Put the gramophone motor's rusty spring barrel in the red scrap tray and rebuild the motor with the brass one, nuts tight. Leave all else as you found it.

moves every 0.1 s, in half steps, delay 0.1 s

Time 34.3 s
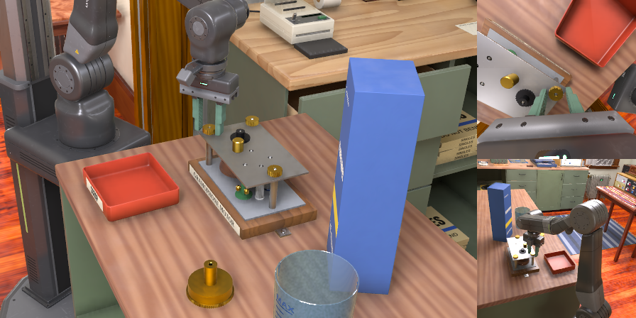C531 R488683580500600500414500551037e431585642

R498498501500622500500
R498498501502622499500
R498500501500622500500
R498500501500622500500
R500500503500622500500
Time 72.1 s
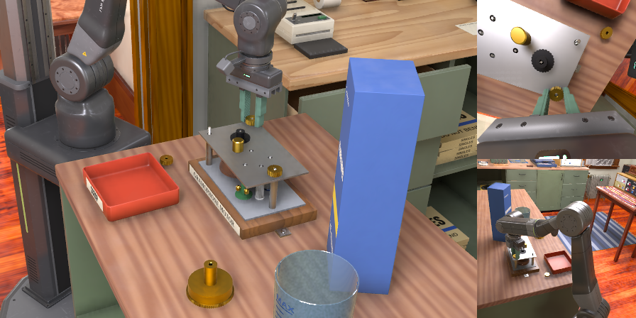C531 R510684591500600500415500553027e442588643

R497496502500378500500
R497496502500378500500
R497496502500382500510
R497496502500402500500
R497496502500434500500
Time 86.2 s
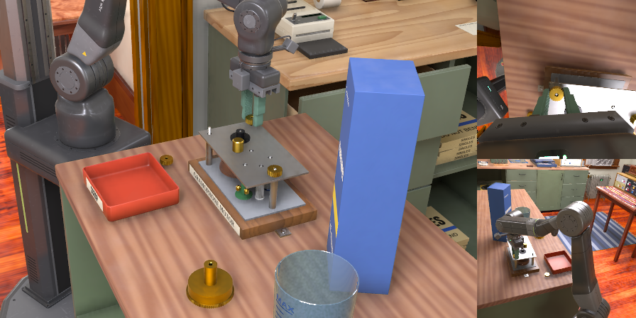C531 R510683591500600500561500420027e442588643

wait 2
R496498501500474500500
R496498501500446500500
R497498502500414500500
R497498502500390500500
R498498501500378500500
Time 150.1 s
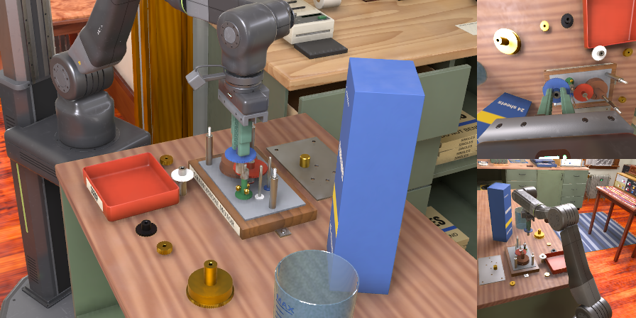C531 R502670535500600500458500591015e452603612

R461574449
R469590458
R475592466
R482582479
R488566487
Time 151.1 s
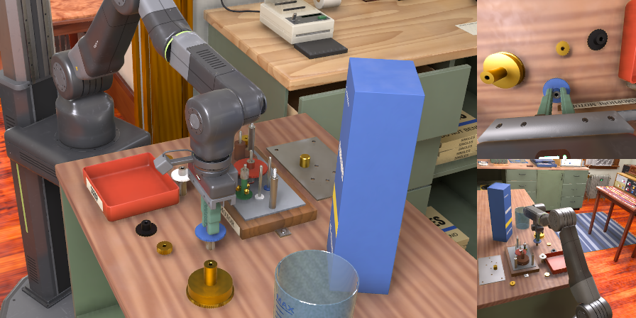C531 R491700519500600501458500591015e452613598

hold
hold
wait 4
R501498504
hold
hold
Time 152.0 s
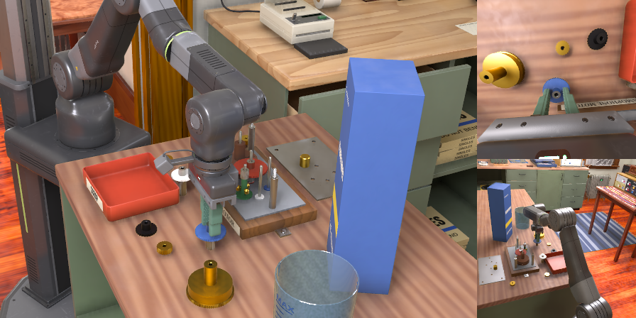C531 R491700519500600500458500591025e452613598

hold
R500482503
R500460507
R506432518
R512418533
R521430556
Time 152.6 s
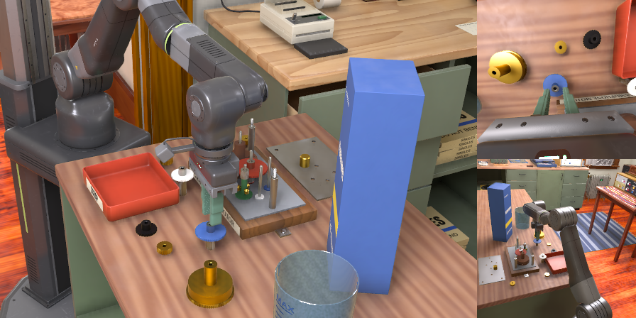C531 R492693521500600500458500591025e451611601

R529454578
R535478596
R538492603
R537498599
R536500590
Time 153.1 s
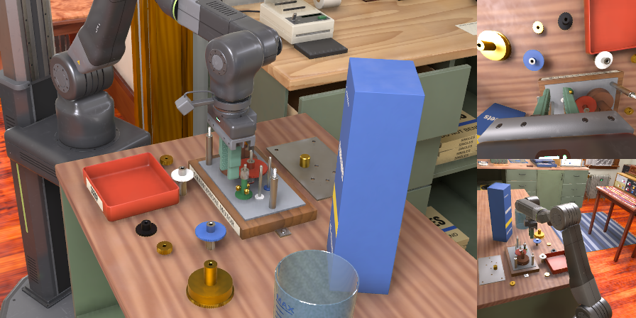C531 R500682541500600500458500591025e450600616

R529500578
R525498568
R520498555
R515500541
R508510529
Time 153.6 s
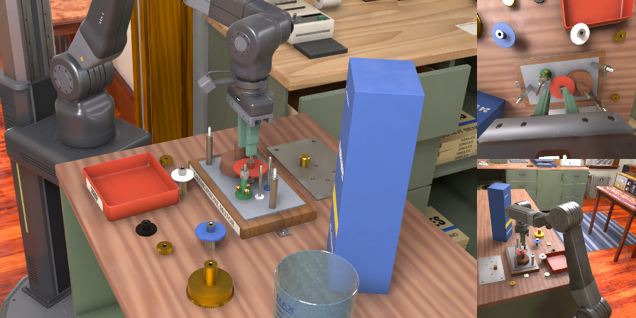C531 R508682561500600500458500591025e449595627

R505520516
R501526509
R500528503
R498518501
hold
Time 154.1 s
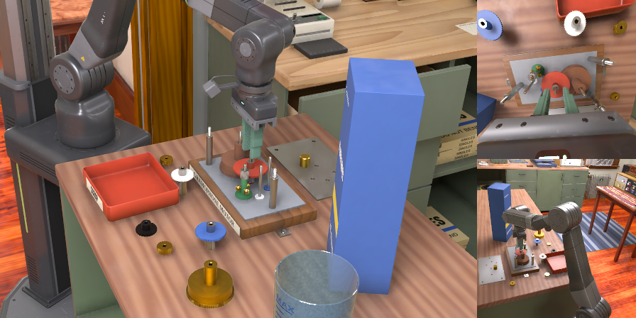C531 R510687565500600500458500591025e451596628

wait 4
R497500500
hold
hold
hold
R498510501
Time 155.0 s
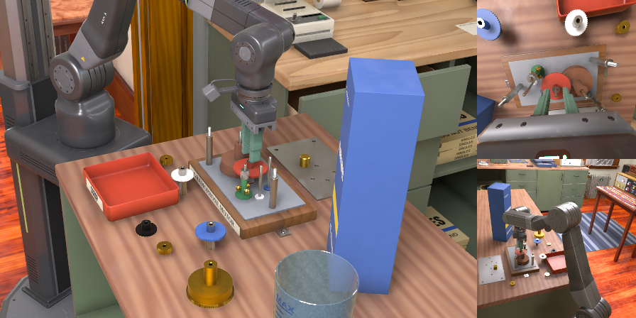C531 R509689564500600500458500591025e451596628

R498520501
R498524501
R498518501
R498510501
hold
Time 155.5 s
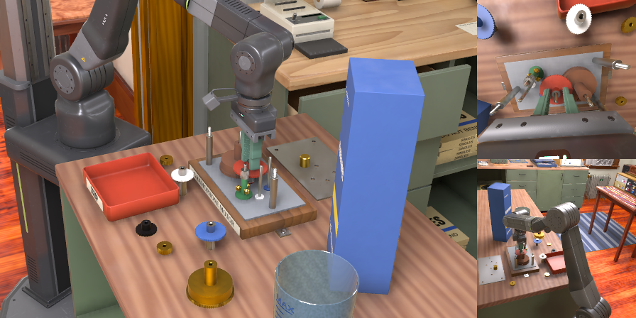C531 R509693564500600500458500591025e452597627

hold
R498498501500500500475
hold
hold
hold
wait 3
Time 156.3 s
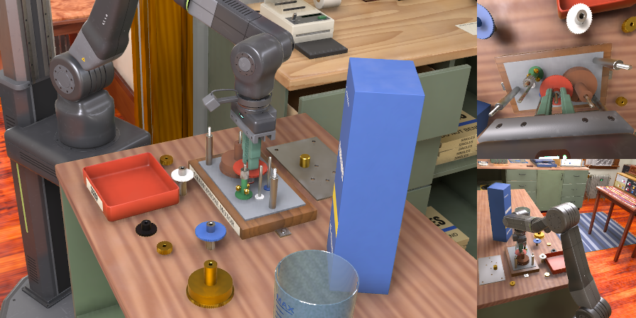C531 R509694564500600500458500591015e452597627

hold
R498482501
R498462501
R498432501
R498414501
R497420502
R494440499
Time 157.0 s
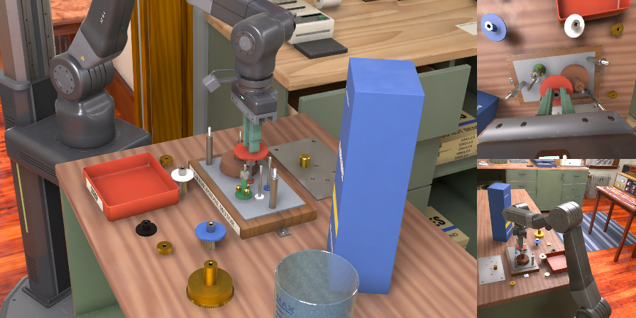C531 R509679564500600500458500591015e448594630

R485468489
R471488477
R453498460
R440498448
R429500440
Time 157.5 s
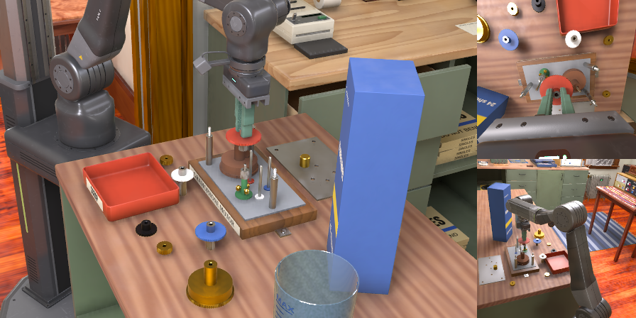C531 R504673559500600501458499591015e445593628

R426506440
R433530445
R443558452
R456582463
R463594470
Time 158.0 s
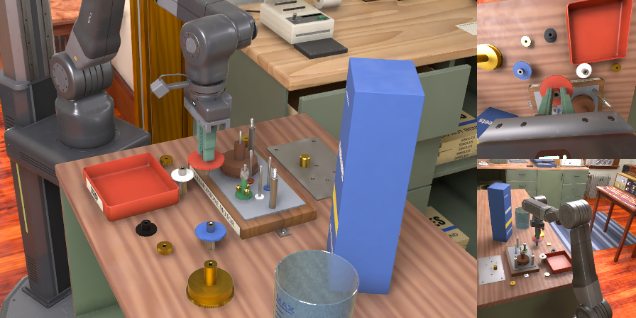C531 R486680544500600501458499591015e441595620

R473588480497500500500
R482572489
R492548496
R497528500500500500510
R498512501
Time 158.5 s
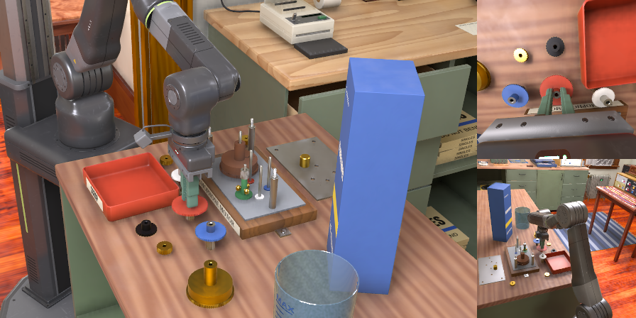C531 R480701539500600500458500591015e443599613

hold
hold
hold
R500498503
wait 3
R500482503
R501462504500500500509
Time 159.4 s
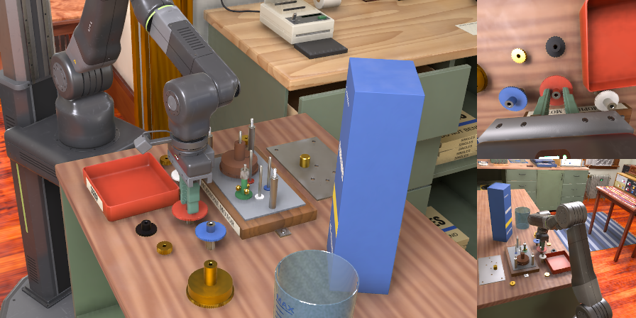C531 R480702539500600500458500591025e444600612

R506432515
R517410530
R529404550
R542418568
R550448582
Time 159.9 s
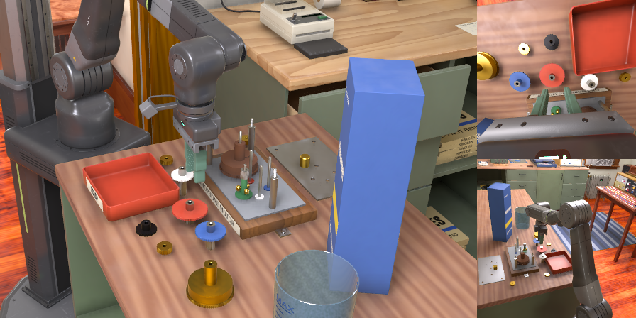C531 R484684544500600500458500591034e440594620

R555476589
R550494585
R545498576
R537498565
R532498554
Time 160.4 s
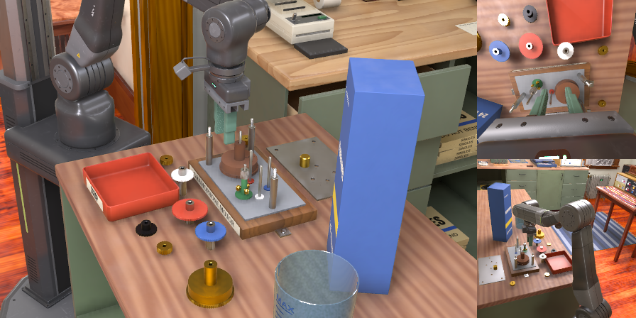C531 R497678566500600500458500591034e440590633

R523498542
R518502531
R510512520
R503524510
R500532503
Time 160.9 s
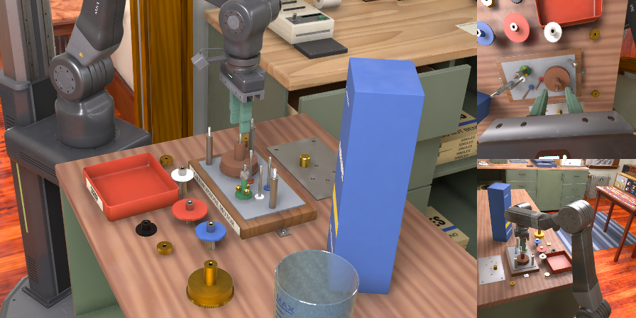C531 R504679576500600500458500591034e441589637

R498530501
R498518501
hold
hold
hold
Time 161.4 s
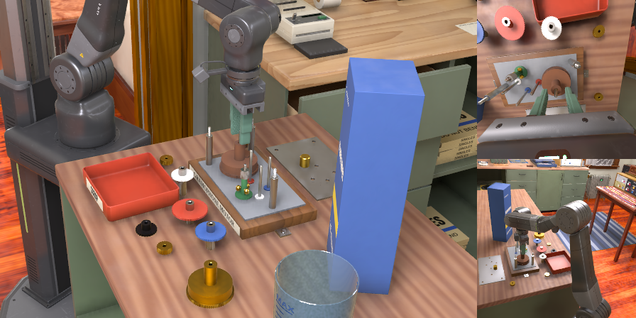C531 R504685576500600500458500591034e443590636

R498506501
R498516501
R498526501
R498530501
R498526501
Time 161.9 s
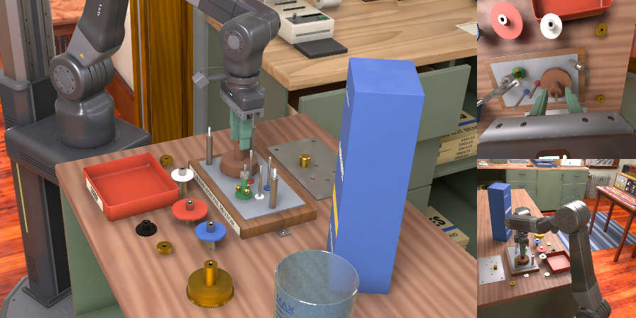C531 R504689576500600500458500591034e444591635

R498518501
hold
hold
hold
R498498501500500500466
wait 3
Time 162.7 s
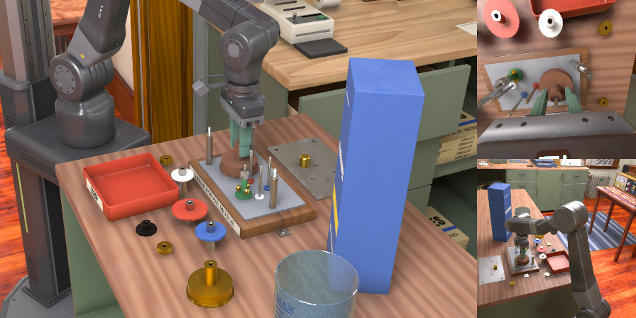C531 R504692576500600500458500591034e445592634

hold
hold
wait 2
R498482501
R498460501
R498426501
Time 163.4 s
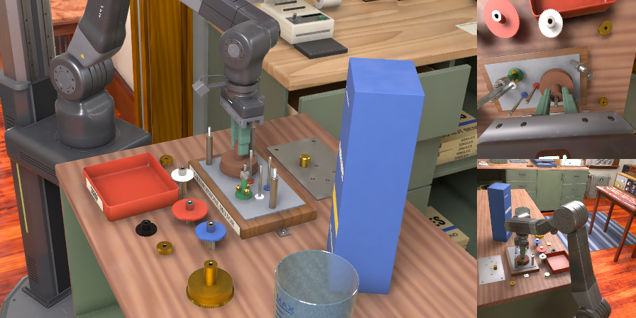C531 R504691576500600500458500591022e445591634

R497402502
R498398501
R496414501
R483446497
R465474493
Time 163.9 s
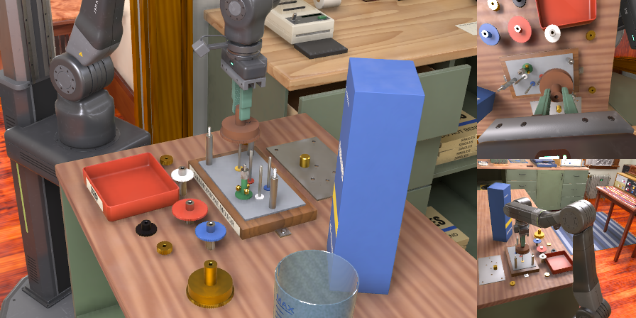C531 R504669576500600500458500591022e439588638

R443490487
R423494479
R402496475
R391496473
R388496472
